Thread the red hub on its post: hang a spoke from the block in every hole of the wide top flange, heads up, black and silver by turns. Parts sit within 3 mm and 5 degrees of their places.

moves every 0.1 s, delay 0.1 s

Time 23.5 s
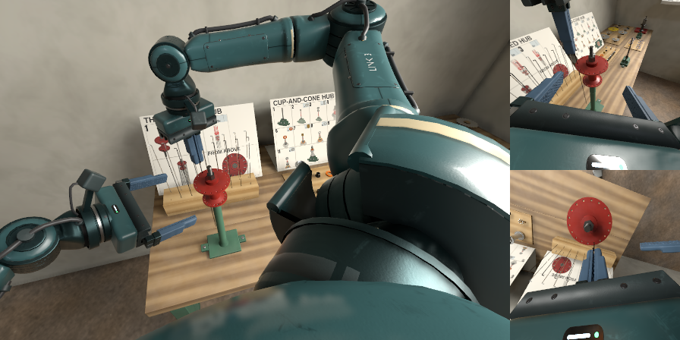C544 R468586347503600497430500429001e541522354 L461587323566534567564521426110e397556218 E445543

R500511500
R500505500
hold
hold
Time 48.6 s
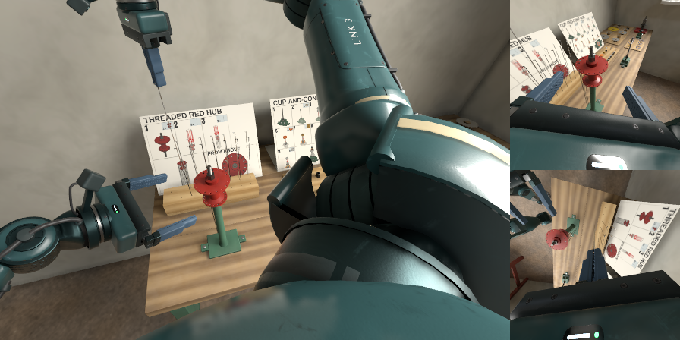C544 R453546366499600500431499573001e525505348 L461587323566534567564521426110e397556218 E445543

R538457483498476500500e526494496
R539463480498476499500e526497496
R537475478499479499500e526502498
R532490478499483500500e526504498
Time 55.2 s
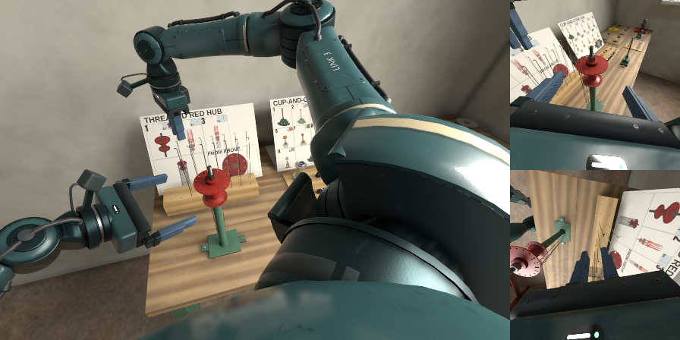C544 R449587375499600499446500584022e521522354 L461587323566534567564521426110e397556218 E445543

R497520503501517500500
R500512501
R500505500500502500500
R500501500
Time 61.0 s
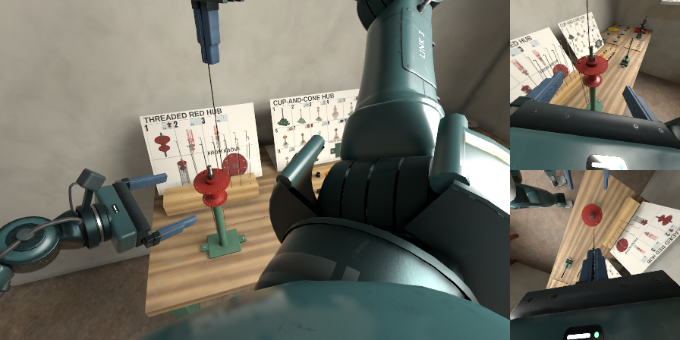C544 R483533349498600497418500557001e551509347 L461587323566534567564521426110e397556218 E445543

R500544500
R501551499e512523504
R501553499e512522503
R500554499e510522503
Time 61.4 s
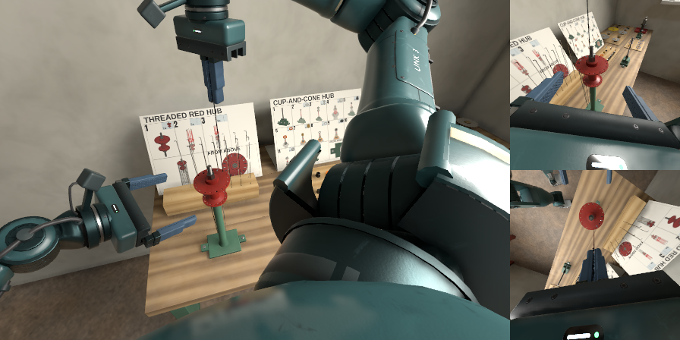C544 R483552348498600497418500557001e555517349 L461587323566534567564521426110e397556218 E445543

R500553499e508519502
R500553499e507520502
R500552499e506520502
R500547499e504519502
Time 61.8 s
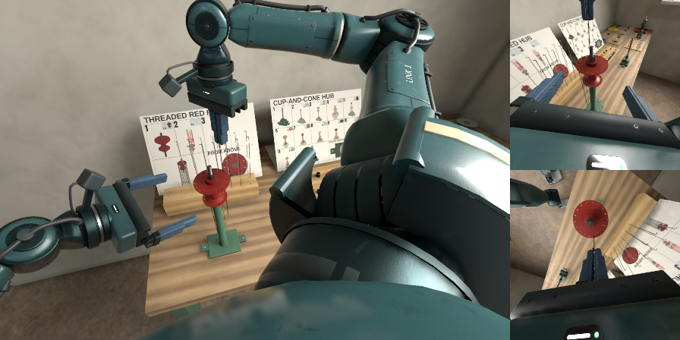C544 R483575348498600497418500557001e558526350 L461587323566534567564521426110e397556218 E445543

R500539500
R500528500
R500518500
R500509500
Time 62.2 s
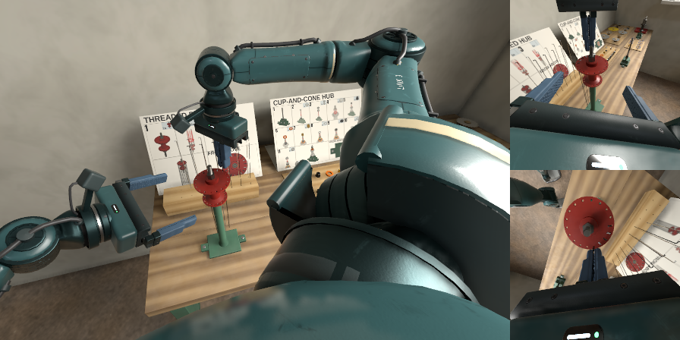C544 R483590348498600497418500557001e559532350 L461587323566534567564521426110e397556218 E445543

hold
hold
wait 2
R500500500500500500521
hold
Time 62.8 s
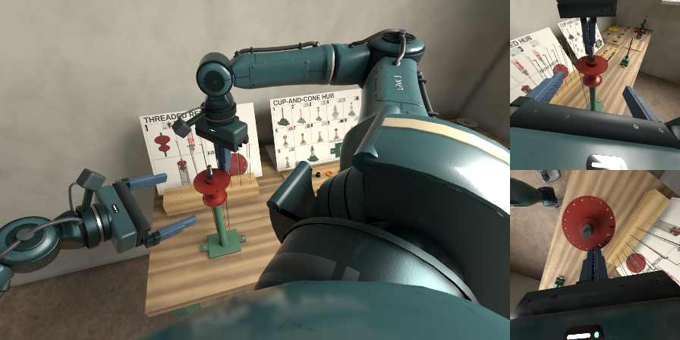C544 R483592348498600497418500557001e559532350 L461587323566534567564521426110e397556218 E445543

hold
hold
hold
hold
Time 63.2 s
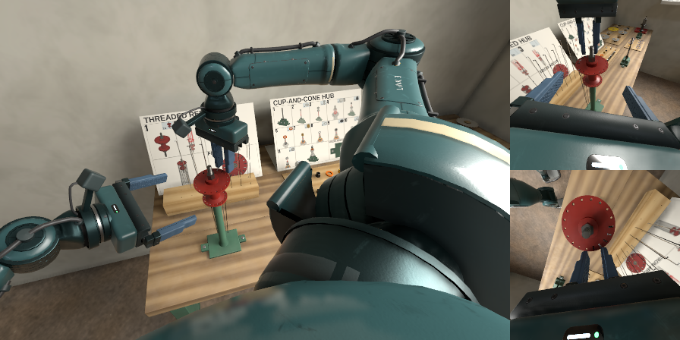C544 R483592348498600497418500557022e559532350 L461587323566534567564521426110e397556218 E445543

R500495500
R500487500
R499476501
R498467502500501501500
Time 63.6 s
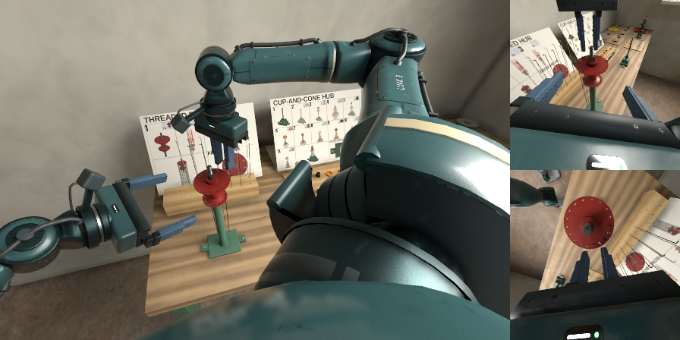C544 R483588348498600497418500557022e559532350 L461587323566534567564521426110e397556218 E445543

R490469509500503500500
R478481521500508500500
R467495532501513499500
R459504540501517499500e457479507
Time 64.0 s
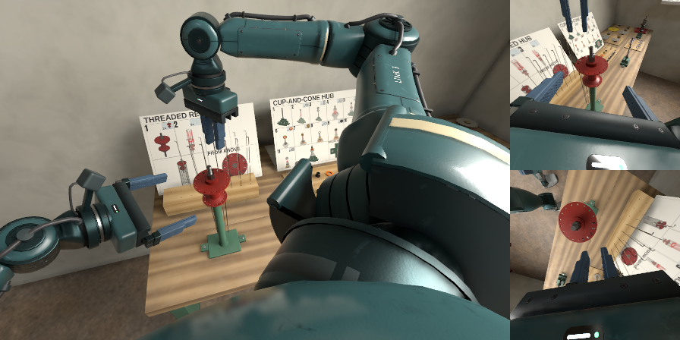C544 R477577354498600497423500564022e554527351 L461587323566534567564521426110e397556218 E445543

R454509543501520500500
R453510545501521500500
R454513544501522500500
R456515542501522500500e442501498
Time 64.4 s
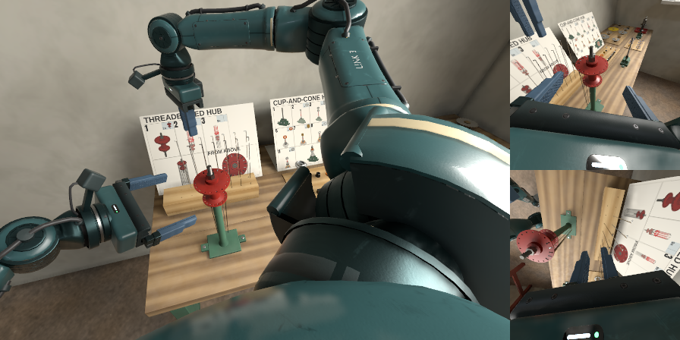C544 R458581372499600499444501583022e534521354 L461587323566534567564521426110e397556218 E445543

R464521534501520500500
R476528523502518500500
R488529513501514500500
R496522506501507500500
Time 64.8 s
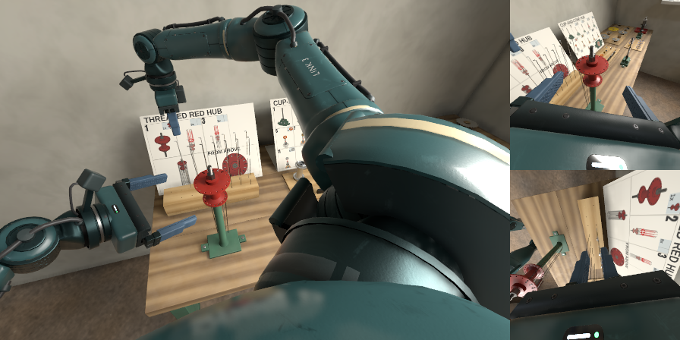C544 R445591385500600500470500595022e513524353 L461587323566534567564521426110e397556218 E445543

R499513502501503500500
R500506500
hold
hold
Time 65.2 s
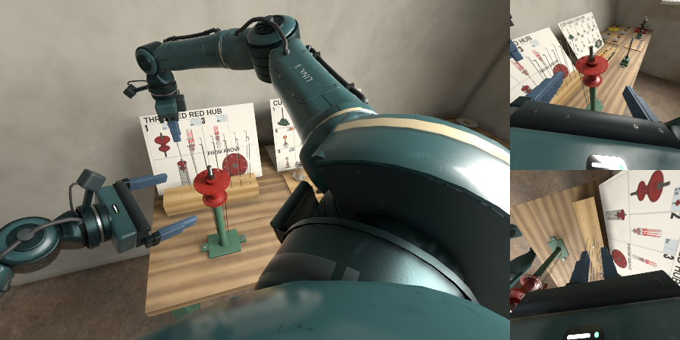C544 R444596386500600500474500597022e510527353 L461587323566534567564521426110e397556218 E445543

hold
R500500500
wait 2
R500505500
R500509500
R500509500
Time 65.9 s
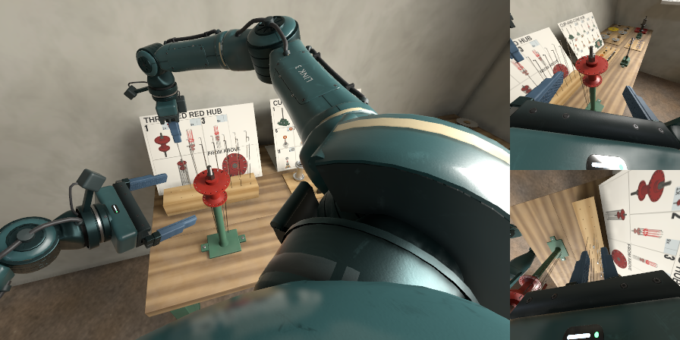C544 R444597386500600501474499597022e510527353 L461587323566534567564521426110e397556218 E445543

R500506500
R500503500
hold
hold
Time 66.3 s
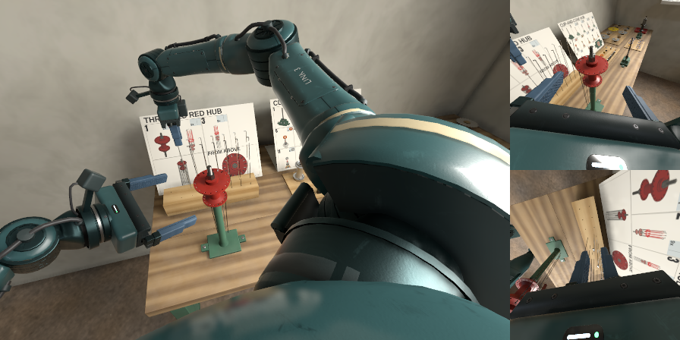C544 R444599386500600501474499597022e510529353 L461587323566534567564521426110e397556218 E445543

R500500500500500500478
hold
hold
hold
hold
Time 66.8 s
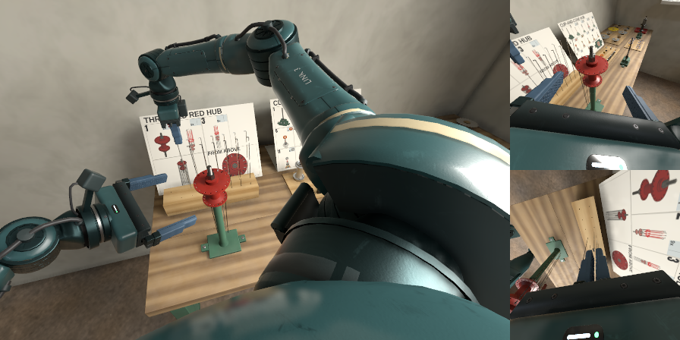C544 R444599386500600501474499597001e510529353 L461587323566534567564521426110e397556218 E445543

hold
R500499500
R500492500
R500482500e501489498
R500466500
